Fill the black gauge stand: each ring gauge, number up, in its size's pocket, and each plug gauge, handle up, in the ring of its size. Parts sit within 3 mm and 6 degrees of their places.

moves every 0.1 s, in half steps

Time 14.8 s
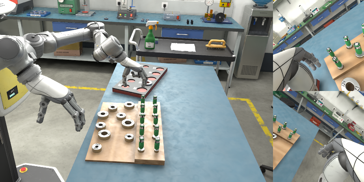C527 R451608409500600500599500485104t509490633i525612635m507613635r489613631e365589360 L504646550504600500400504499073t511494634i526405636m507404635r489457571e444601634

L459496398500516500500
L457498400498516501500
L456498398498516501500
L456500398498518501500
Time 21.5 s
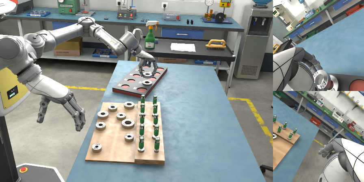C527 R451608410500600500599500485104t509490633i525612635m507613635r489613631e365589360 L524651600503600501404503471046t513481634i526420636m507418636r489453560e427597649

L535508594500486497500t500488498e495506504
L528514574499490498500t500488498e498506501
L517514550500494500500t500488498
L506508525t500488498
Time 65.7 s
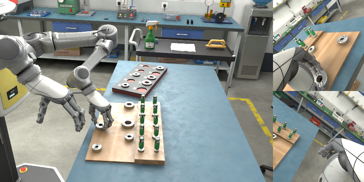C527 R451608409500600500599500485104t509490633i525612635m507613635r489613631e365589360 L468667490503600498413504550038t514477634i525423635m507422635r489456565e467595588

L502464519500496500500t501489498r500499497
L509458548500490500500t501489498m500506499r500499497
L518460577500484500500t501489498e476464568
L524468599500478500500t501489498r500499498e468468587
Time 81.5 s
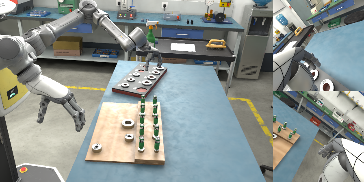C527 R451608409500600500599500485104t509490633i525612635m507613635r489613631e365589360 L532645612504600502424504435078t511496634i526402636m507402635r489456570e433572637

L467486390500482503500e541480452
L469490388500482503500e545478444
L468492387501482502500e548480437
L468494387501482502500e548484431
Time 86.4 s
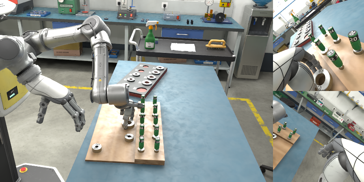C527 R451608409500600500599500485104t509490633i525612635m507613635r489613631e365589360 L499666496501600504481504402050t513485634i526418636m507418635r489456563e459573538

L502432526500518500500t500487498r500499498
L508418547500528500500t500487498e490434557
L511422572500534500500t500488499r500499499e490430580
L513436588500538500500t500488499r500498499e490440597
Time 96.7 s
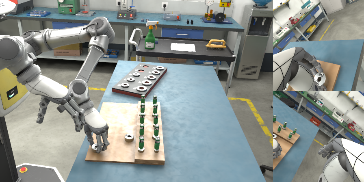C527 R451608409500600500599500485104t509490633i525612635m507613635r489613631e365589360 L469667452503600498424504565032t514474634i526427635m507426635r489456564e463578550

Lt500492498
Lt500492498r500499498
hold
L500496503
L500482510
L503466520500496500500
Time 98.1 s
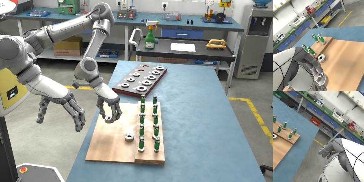C527 R451608409500600500599500485104t509490633i525612635m507613635r489613631e365589360 L479655490504600498411504545031t515474634i526427636m507426635r489453560e461567584

L525494614503480500500t500489497e476496591
L526494615502478499500t500489497e470496587
L525494614500478500500t500489498e466500588
L525494614501478502500t500489498e462500586
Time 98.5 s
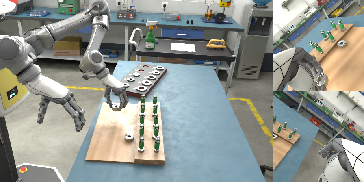C527 R451608409500600500599500485104t509490633i525612635m507613635r489613631e365589360 L484655511504600498406504532031t515474634i526427636m507426635r489453560e455567604

L525498614503480500500t500489498e460502580
L527498612502480499500t500489498e456504578
L527498612500478500500t500489498e452506576
L524498612500478500500t500489498e448504571
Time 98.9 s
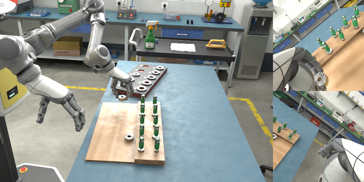C527 R451608409500600500599500485104t509490633i525612635m507613635r489613631e365589360 L490654534504600499402504518031t515474634i526427636m507426635r489453560e445567622

L524498612502478499500t500489498
L526496611502480499500t500489498
L527498612501480502500t500489498
L527498612501478502500t500489498e449506548
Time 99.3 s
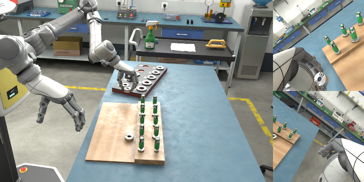C527 R451608409500600500599500485104t509490633i525612635m507613635r489613631e365589360 L496654560504600500400504501031t515474634i526427636m507426635r489453560e433569636

L526498611502478499500t500489497e451504542
L524498609502480499500t500489497e453506538
L524498612502478499500t500489498e455508536
L527498612500478500500t500489498m499505498e460508530
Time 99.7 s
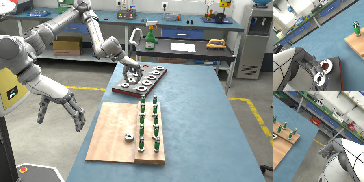C527 R451608409500600500599500485104t509490633i525612635m507613635r489613631e365589360 L502654583504600500401504486031t515474634i526427636m507426635r489453560e422571645

L526498611500478500500t500489498e464508525
L526498611502480499500t500489498e468508521
L524496609502480499500t500489498e473514520
L526496611502478499500t500489498e477520520
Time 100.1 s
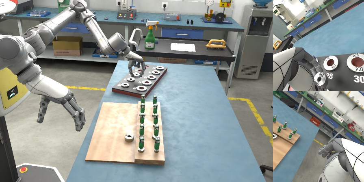C527 R451608410500600500599500485104t509490633i525612635m507613635r489613631e365589360 L508655606503600501404503471031t515474634i526427636m506426635r489453560e415573650

L526496611502478499500t500489498e482514513
L526498611502478499500t500489498e488504507
L526496608502480499500t500489498
L524496609502480499500t500489498
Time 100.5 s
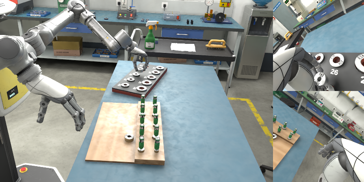C527 R451608410500600500599500485104t509490633i525612635m507613635r489613631e365589360 L514655630503600501410503457031t515474634i526427636m506426635r489453560e411575653

L524496609502478499500t500489498
L526496611502478499500t500489498
L525496606502480499500t500489498
L524496599502484499500t500489497i499506498e524502489
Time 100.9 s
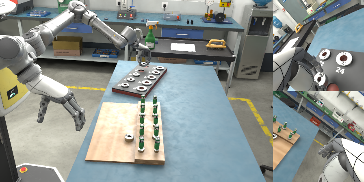C527 R451608410500600500599500485104t509490633i525612635m507613635r489613631e365589360 L520655653503600502417503444031t514474634i526427636m506426635r489453560e412577653

L518496581502488499500t500489497
L513494558t500489498
L507496530502496499500t500489498
L502496509t500489498
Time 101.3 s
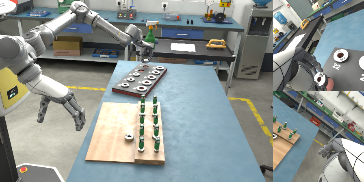C527 R451608410500600500599500485104t509490633i525612635m507613635r489613631e365589360 L523655666503600502421503439031t514474634i526427635m506427635r489453560e415577651

Lt500489498
Lt499489498
Lt499489498
Lt499488498
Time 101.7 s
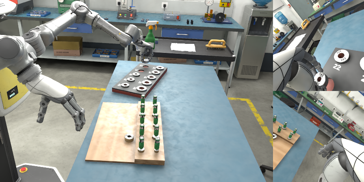C527 R451608410500600500599500485104t509490633i525612635m507613635r489613631e365589360 L523654666503600502421504439031t514474634i526427635m506427635r489453560e415577651

L498498497t499488497
L496496495t499488497
Lt499489497
Lt499489498
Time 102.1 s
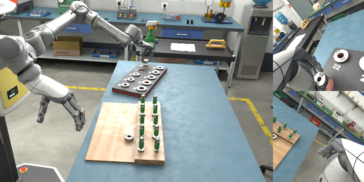C527 R451608410500600500599500485104t509490633i525612635m507613635r489613631e365589360 L523654666503600502421504439031t515474634i526427635m506427635r489453560e415577651

Lt499489498m501504499
Lt499489498
L499504498t499488497
L498514497t499489498
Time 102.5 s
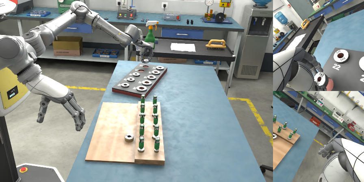C527 R451608410500600500599500485104t509490633i525612635m507613635r489613631e365589360 L523654666503600502421504439031t514474634i526427635m507426635r489453560e416577651

L498522497t499489498
L498522497t499489498
L499520498t499489498
L499516498t499489498
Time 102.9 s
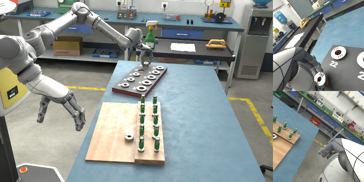C527 R451608410500600500599500485104t509490633i525612635m507613635r489613631e365589360 L523660665503600502421504439031t514474634i526427635m507426635r489453560e417579651

L497512500t499489497
L499506498t499489497
Lt499489498
L497498500t499489498
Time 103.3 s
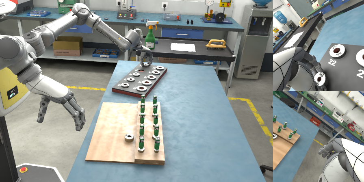C527 R451608410500600500599500485104t509490633i525612635m507613635r489613631e365589360 L523662665503600502421504439031t515474634i526427635m507426635r489453560e418580651

L497498500t499489498
Lt499489498
Lt499489498
Lt499494499i500503499m500502499
Lt500500499i500501500m500501500
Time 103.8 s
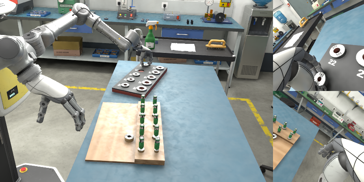C527 R451608410500600500599500485104t509490633i525612635m507613635r489613631e365589360 L523662665503600502421504439031t514474634i526427635m507426635r489453560e417580651

Lt500501500i500499500m500499500
L499496498
L497488500t500501500i500499500m500499500
L497474500t500501500i500499500m500499500
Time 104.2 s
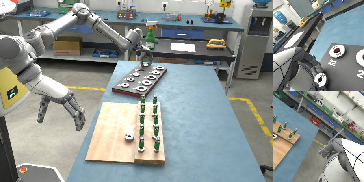C527 R451608410500600500599500485104t509490633i525612635m507613635r489613631e365589360 L523662665503600502421504439034t514476634i526426635m507425635r489453560e417579651

L496458485500498500500t499504500i500495500m500495500r500500501
L494450462500496500500t499507500i500491500m500491500r500502505
L491452434500494500500t498509500i500489500m500489500r500503507e498478494
L489458408500492500500i500492500r500503507e506474488
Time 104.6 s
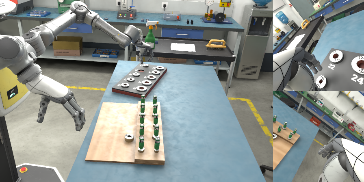C527 R451608410500600500599500485104t509490633i525612635m507613635r489613631e365589360 L522653658503600502423504437050t513483634i526417635m507416635r489456565e415576651

L487468392500490500500r500501506
L486478388501488502500
L488484387500488503500m499500500
L488486384498490501500r500500501
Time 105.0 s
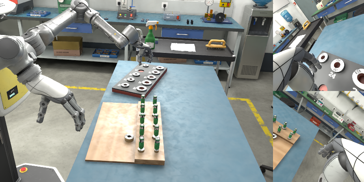C527 R451608410500600500599500485104t509490633i525612635m507613635r489613631e365589360 L520648636503600503428504431057t513486634i526413635m507412635r489457571e418573648

L486490385498490501500e544480465
L484492385500488500500
L486492385501488502500
L486494385500490503500
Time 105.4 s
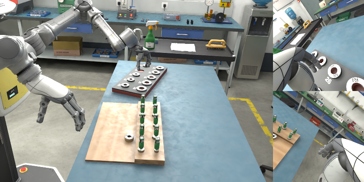C527 R451608410500600500599500485104t509490633i525612635m507613635r489613631e365589360 L517646612503600504434505425058t513486634i526413635m506412635r489457571e427569641

L486496385498490501500e560482440
L485496386498488501500e560478433
L486496388498488501500
L488498387501490502500
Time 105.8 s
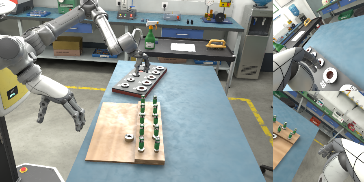C527 R451608409500600500599500485104t509490633i525612635m507613635r489613631e365589360 L514645588503600503440504420058t513486634i526413635m506412635r489457571e439565628

L488498387501490502500
L486498388498488501500e556488411
L486498388498488501500e550488407
L486498388500490500500e548494404
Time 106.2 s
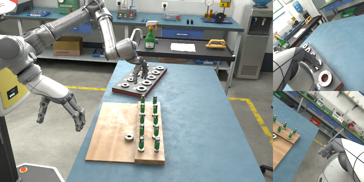C527 R451608409500600500599500485104t509490633i525612635m507613635r489613631e365589360 L512645564502600504447504415058t513486634i526413635m506412635r489457571e450563610

L486498388500490500500e542498403
L486498388498488501500e539500398
L487498390498488501500e534504395
L487498390500488500500e528508394
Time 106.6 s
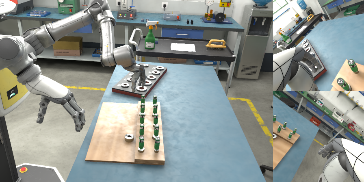C527 R451608409500600500599500485104t509490633i525612635m507613635r489613631e365589360 L509645541501600504455504411058t513486634i526413635m506412635r489457571e458562589

L486500391500490500500e522512393
L486498388499490498500e517514392
L486498388499490498500e511516392
L484498389498488501500e501510382
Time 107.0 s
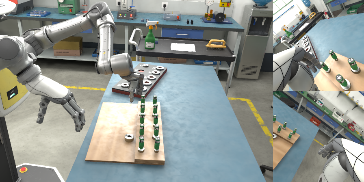C527 R451608409500600500599500485104t509490633i525612635m507613635r489613631e365589360 L506645520502600504461504408058t513486634i526413635m506412635r489457571e461565567

L486502391498488501500e490504373
L486504391499490498500e479504368
L487506390499490498500e473514370
L486512391500490500500e466528368
